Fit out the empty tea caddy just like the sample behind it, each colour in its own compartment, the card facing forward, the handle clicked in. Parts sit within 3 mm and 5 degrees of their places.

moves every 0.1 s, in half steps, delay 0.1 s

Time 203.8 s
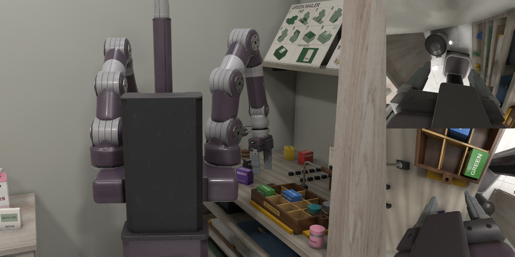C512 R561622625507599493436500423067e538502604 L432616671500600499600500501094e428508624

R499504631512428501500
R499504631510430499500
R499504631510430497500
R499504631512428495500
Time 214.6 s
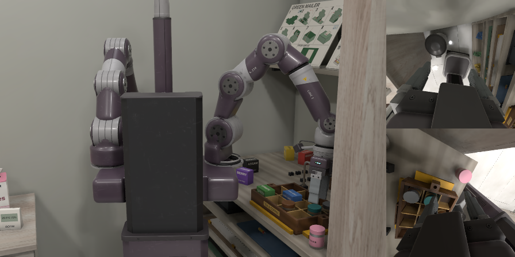C512 R587618536488598487435483426066e556506563 L432615671500600499600500501094e428509623

R486522455470596483500
R486522455470596481500
R486522457472594476500
R486520459472588474500
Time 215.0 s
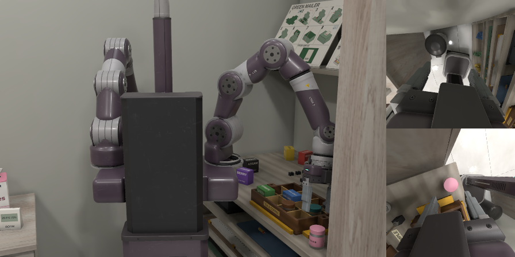C512 R585622526488596476402485489066e557509560 L432615671500600499600500501094e428509623

R487514469478570480500
R492508479485546485500
R495504488491524493500
hold
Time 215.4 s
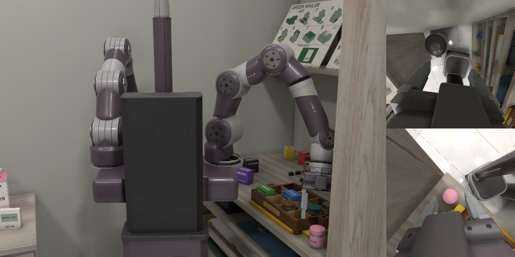C512 R583626520488594468406499533066e557513558 L432615671500600499600500501094e428509623

hold
hold
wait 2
R496498502
hold
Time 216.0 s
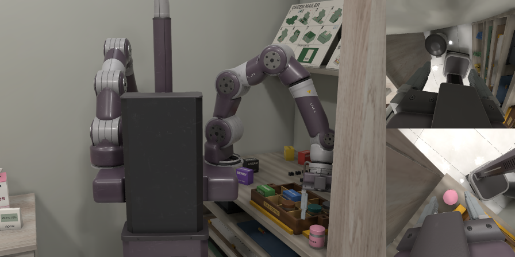C512 R583626520487594468406499535066e557513558 L432615671500600499600500501094e428509623

hold
hold
R500508496500500498500
R501520494
R501530494
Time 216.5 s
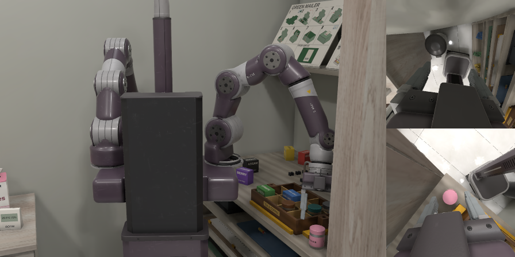C512 R583626520488594468406500535066e557514558 L432615671500600499600500501094e428509623

R502534496
R500528498
R498516500502500498500
R498506500
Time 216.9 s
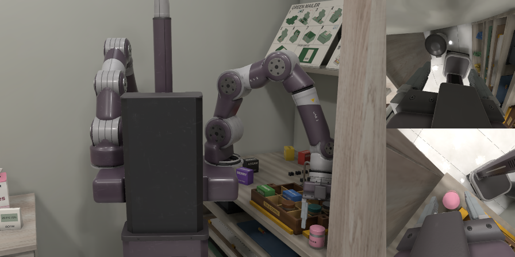C512 R583633519488594468406500535066e560518556 L432615671500600499600500501094e428509623

hold
hold
R498498500500500500473
hold
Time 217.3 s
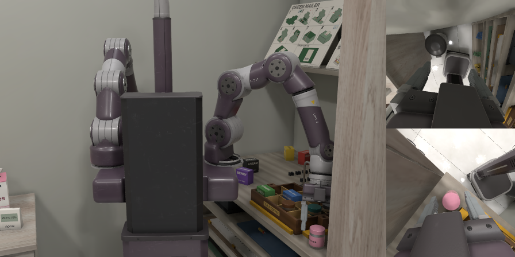C512 R583634519489594468406500535066e561519555 L432615671500600499600500501094e428509623

hold
R500498498500500500496
hold
R498498500
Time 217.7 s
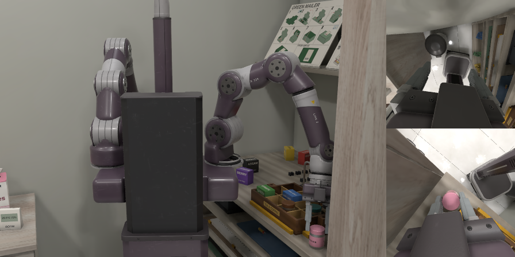C512 R583634519488594469406500535042e561519555 L432615671500600499600500501094e428509623

hold
hold
hold
R498484502
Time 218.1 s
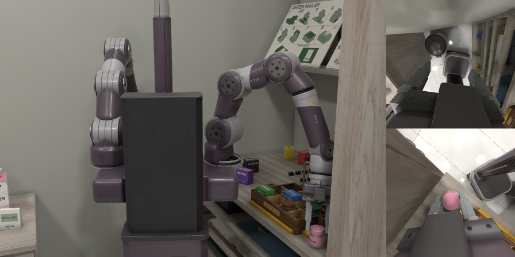C512 R583634519488594469406500535042e561519555 L432615671500600499600500501094e428509623

R497466508
R492440527498502500500
R488422545498504500500
R485418562500506500500
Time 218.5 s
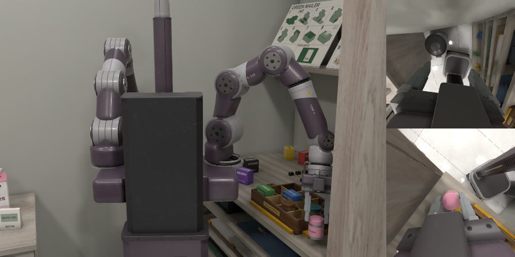C512 R582625523489594468406501535042e557514559 L432615671500600500600500501094e428509623

R482428574502508502500
R481456584500508502500
R480486588500508502500
R484504574
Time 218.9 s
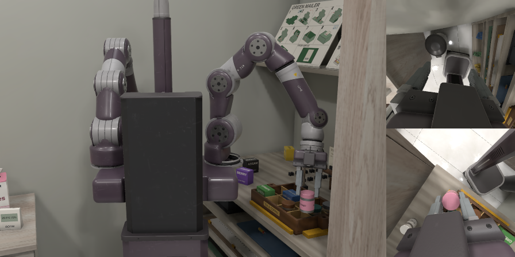C512 R579613539487594467408501540042e547505570 L431615671500600499600500501094e428508623

R486510551502504500500
R492508527502504500500
hold
hold
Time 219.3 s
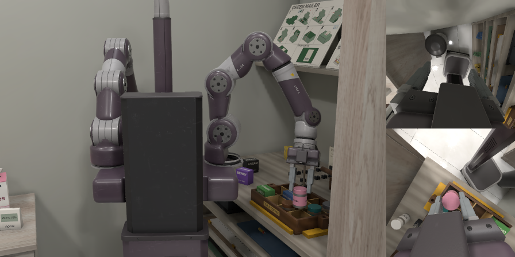C512 R577615548486594468409500542042e546504575 L432615671500600499600500501094e428508623

hold
hold
R500510500
R500526500502500500500
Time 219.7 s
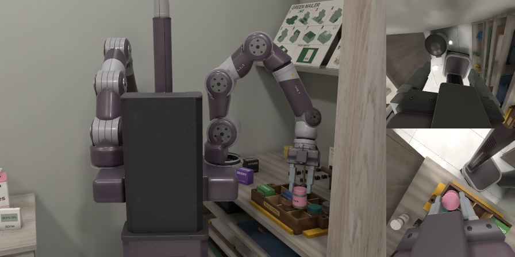C512 R577615548486594469409500542042e546504575 L432615671500600499600500501094e428509623

R498546498504500498500
R500560498
R500560500
R498550500
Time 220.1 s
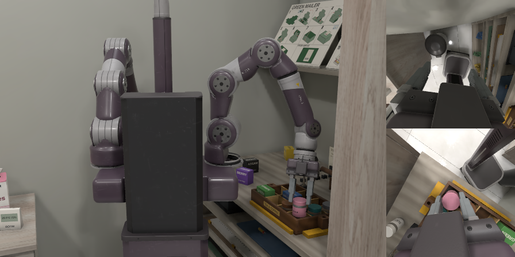C512 R577627548486594470410500543042e554511572 L432615671500600499600500501094e428509623

R498532500
R498516500500500500510
R498504500500500500507
hold
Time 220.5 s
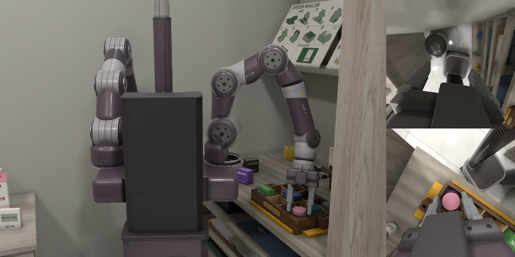C512 R577632548486594470410500543052e557514572 L432615671500600499600500501094e428508623

hold
hold
hold
R500482498
R502464498502498500500
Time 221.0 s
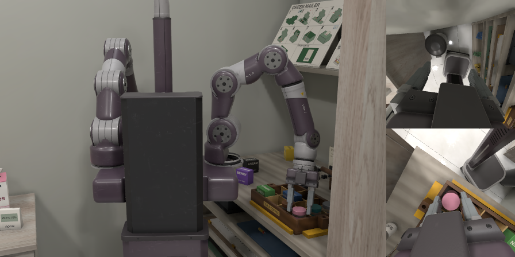C512 R577632548486594470410500543049e557514572 L432615671500600499600500501094e428509623

R514442497504488500500
R534430495506476501500
R564430492510458505500
R587438490515442507518
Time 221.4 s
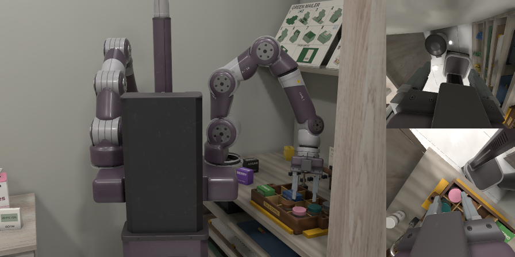C512 R582619547489595472405499531049e551508573 L431615671500600499600500501094e428509623

R605444487516432505500
R611450486516426503500
R611464486514422501500
R613480486512420499500
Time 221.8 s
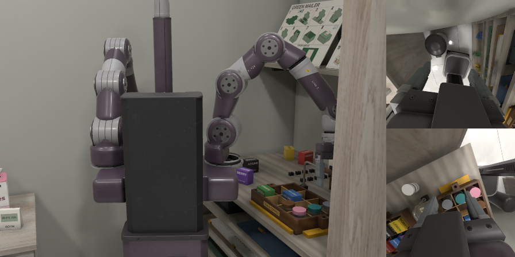C512 R604608545498598479402494482067e554505571 L432615671500600499600500501094e428509624

R617500486510418497500
R619518488508418495500
R609532488503424494500
R595540490501434494500
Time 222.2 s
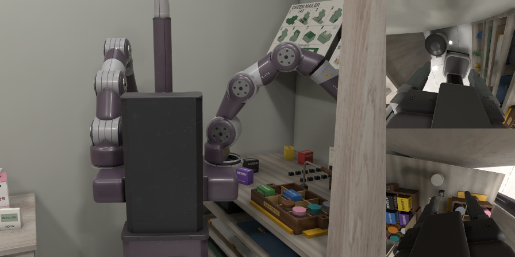C512 R628609543509599488428498431067e566512566 L432615671500600499600500501094e428509623

R562558493501456494500
R532572495501476494500
R510566497500490496500
R500546500
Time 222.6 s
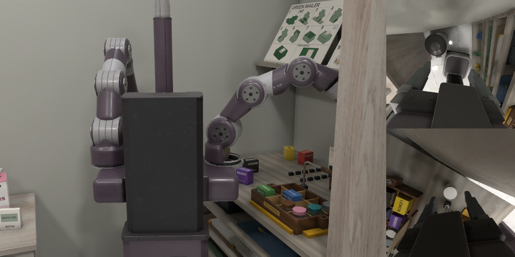C512 R640622541514599492450500413067e577523563 L432615671500600499600500501094e428509624

R498524500
hold
hold
hold
R498508500
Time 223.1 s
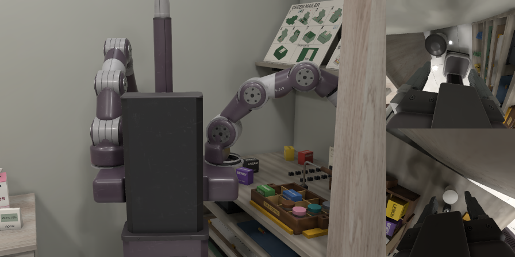C512 R640626541515599492450500413067e580526562 L432615671500600499600500501094e428509624

R498518502
R498528502
R498530502500500498500
R498526502
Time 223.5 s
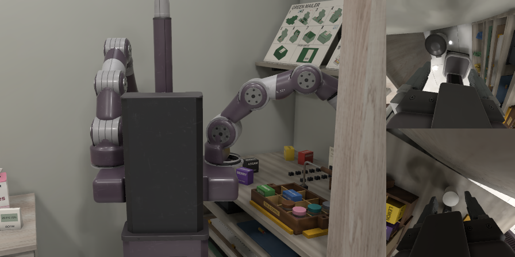C512 R640632542515599492450500413067e581529562 L432615671500600499600500501094e428509623

R498514500
R498504500
hold
hold
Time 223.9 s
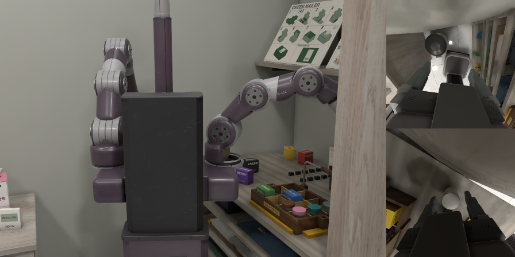C512 R640634542515598492450500413067e582530561 L432615671500600499600500501094e428509623

R498498498500500500472
hold
hold
R498498500
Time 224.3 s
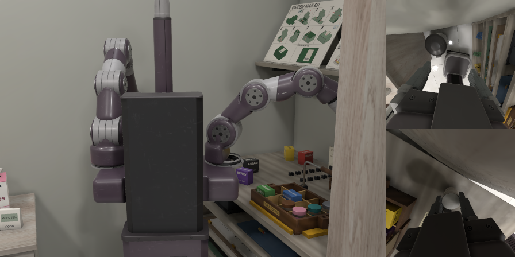C512 R640634542515598492450500413041e582530561 L432615671500600499600500501094e428509623

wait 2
R498482500
R498462500
R498434500
R494416501
R476410504
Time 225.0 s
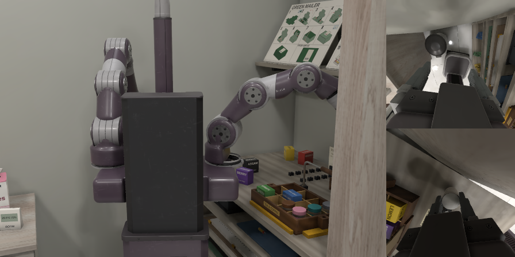C512 R640627542515598492450500413041e579526562 L432615671500600499600500501094e428509623

R453418508500498500500
R423434513
R401448519500496502500
R394462529500496502500
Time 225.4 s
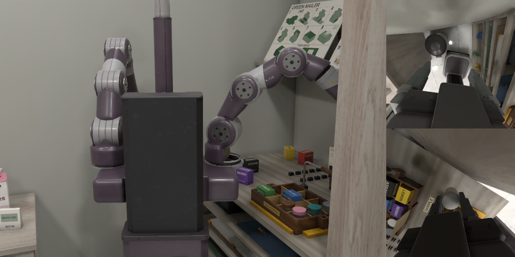C512 R631611543516598492451501413041e568514565 L432615671500600499600500501094e428509623

R399476539500494502500
R415500560500494502500
R431522578500494502497
R442536589500496502500
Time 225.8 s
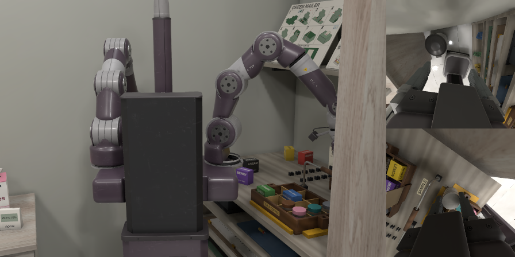C512 R612606552517598492454500411041e552504571 L431615671500600499600500501094e428508623

R450540589500496502500
R462532572500496502500
R472522551
R484512525
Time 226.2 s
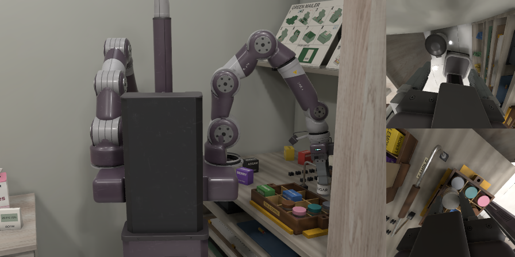C512 R602614569516598491457499410041e549503578 L432615671500600499600500501094e428508623

R493504509
hold
hold
hold
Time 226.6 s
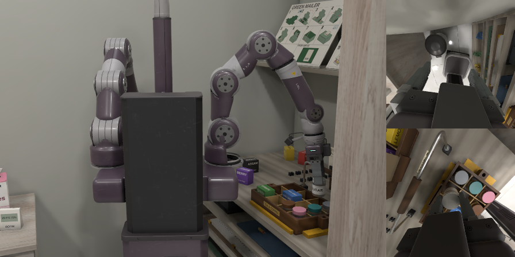C512 R600615572516598492457499410041e549503579 L432615671500600499600500501094e428509623

hold
R500498498
hold
hold
hold
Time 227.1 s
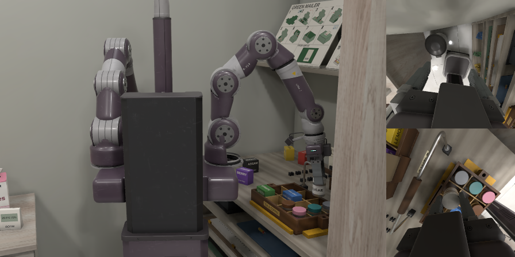C512 R601615572516598492457499410041e549503579 L432615671500600499600500501094e428509623

R498512500502498500500
R496526500
R496546500
R498558500502500500500
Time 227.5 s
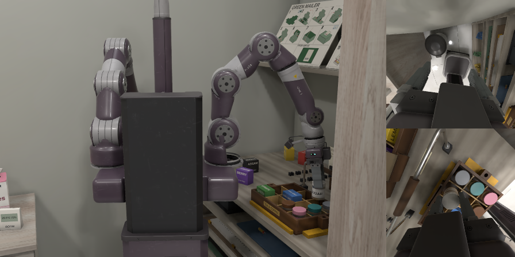C512 R600619572516598493458500409041e551505578 L432615671500600499600500501094e428509623

R498560500
R498550500
R498532500
R498514500500500498508
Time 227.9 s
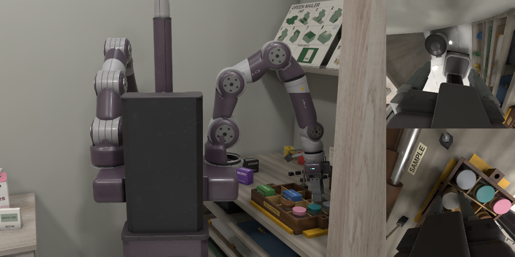C512 R600631572515599494458500409041e560511578 L432615671500600499600500501094e428508623

R498504498
hold
hold
hold
R498478500
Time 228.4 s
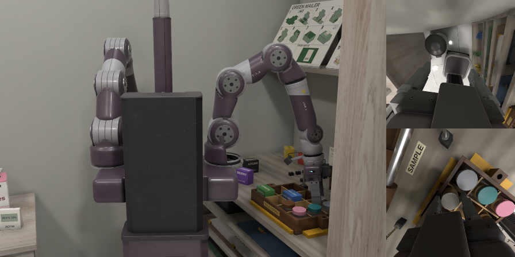C512 R600632572516599493458501409049e561513578 L432615671500600499600500501094e428509623

R494460505
R484448521502502502500
R470452545502506504500
R452470576502510504500
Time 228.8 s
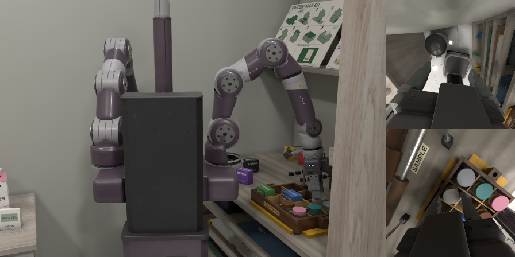C512 R599626574516599494457501409049e556508579 L432615671500600499600500501094e428509623

R436492600505512506515e466488545
R428506613505514506500e474494548
R428508615505514506500
R428508615507514507500
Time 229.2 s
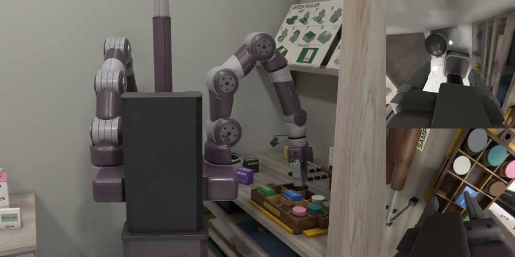C512 R588622593512599494450501413064e547505588 L431615671500600499600500501094e428508624

R428508613507514507500
R428510615507514507500
R426510615507514507500
R428508615507514507500
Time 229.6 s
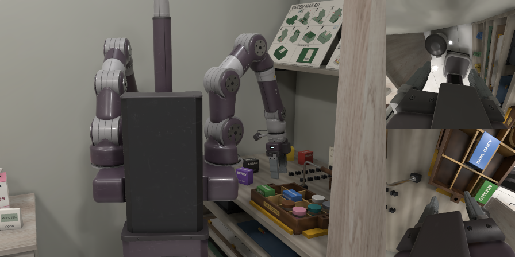C512 R574624617508600496442501419064e542506598 L432615671500600499600500501094e428508624

R428508615507514507500
R428508615507514507500
R431508608507514507500
R445506587505512508500
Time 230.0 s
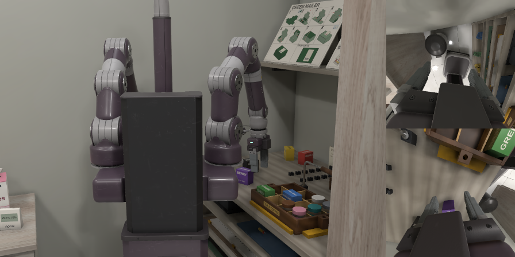C512 R559626641504600498434501425064e538509611 L432616671500600499600500501094e428508624

R461502560505508506500
R479500530
hold
hold
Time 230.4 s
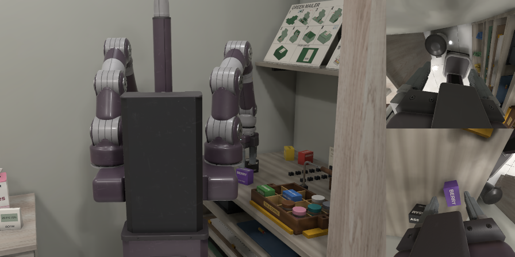C512 R550627655501600499429500429064e535512618 L431616671500600499600500501094e428508623

hold
hold
hold
R496508498
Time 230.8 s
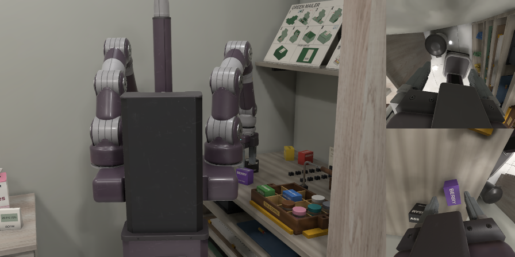C512 R550627655500600500429500429064e535512618 L431616671500600499600500501094e428508624

R492518499500502502500
R492528499
R492532499
R494526501
